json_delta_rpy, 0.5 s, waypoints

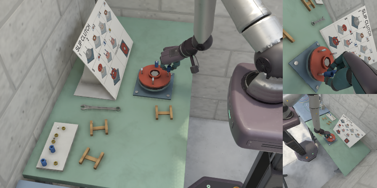R 358 -327 973, 3 -38 -92, 99 13 -2, 4, tips 14 34 124, 16 60 125, 7 44 65, -10 42 57, -22 41 52. Base. Camera 308 679 1875, 11 -68 -73, -99 -16 0

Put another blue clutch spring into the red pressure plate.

{"arm": {"position": {"x": -0.1, "y": -0.6, "z": -26.1}, "rotation": {"roll": 0.0, "pitch": 0.1, "yaw": -0.1}, "grip": 0.00, "thumb": {"thumb_x": 0.9, "thumb_y": 6.8, "thumb_z": -1.6}, "index": {"index_x": 1.0, "index_y": -6.7, "index_z": -1.9}, "middle": {"middle_x": -0.1, "middle_y": 0.1, "middle_z": 0.5}, "ring": {"ring_x": 0.3, "ring_y": -0.6, "ring_z": 0.2}, "little": {"little_x": 0.4, "little_y": 0.0, "little_z": -0.1}}, "base": {"forward": 0.1, "left": 0.2, "turn_left": 0.0}}
